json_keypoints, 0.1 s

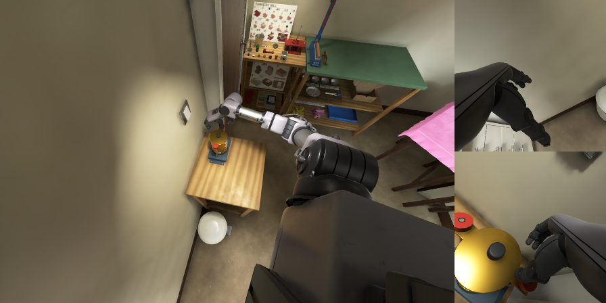R 462 -522 196, 0 0 -100, 93 36 0, 50, tips 18 11 125, 23 76 125, 5 76 126, -11 40 66, -27 38 60. L 170 295 165, 0 0 -100, -97 -25 0, 96, tips 15 12 123, 26 -105 124, 5 -106 125, -16 -106 122, -40 -102 103. Base. Head -67 63. Camera 184 -58 944, 17 -41 -89, -92 -39 0
{"right": {"points": [462.5, -521.8, 316.1, 429.5, -534.1, 196.1, 495.0, -509.2, 196.1], "thumb": [18.4, 11.1, 124.8], "index": [23.1, 76.1, 125.2], "middle": [5.0, 76.2, 125.5], "ring": [-11.3, 40.0, 65.9], "little": [-27.1, 37.9, 59.6]}, "left": {"points": [169.6, 294.9, 285.1, 113.5, 281.1, 165.0, 226.0, 309.6, 165.2], "thumb": [15.0, 12.0, 123.1], "index": [25.9, -105.4, 124.4], "middle": [5.0, -106.2, 125.3], "ring": [-16.1, -106.3, 121.7], "little": [-39.7, -102.0, 103.2]}, "base": [0.0, 0.0, 0.000], "head": [-1.171, 1.106]}

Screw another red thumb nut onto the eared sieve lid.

{"right": {"points": [478.4, -536.4, 316.1, 448.2, -548.1, 196.1, 508.6, -525.1, 196.1], "thumb": [17.4, 17.1, 123.8], "index": [23.2, 76.2, 125.2], "middle": [5.0, 76.4, 125.6], "ring": [-11.4, 40.4, 66.2], "little": [-27.5, 38.3, 59.3]}, "left": {"points": [169.8, 294.6, 285.0, 113.7, 280.5, 164.9, 226.2, 309.0, 165.0]}, "base": [0.0, -0.2, 0.000]}
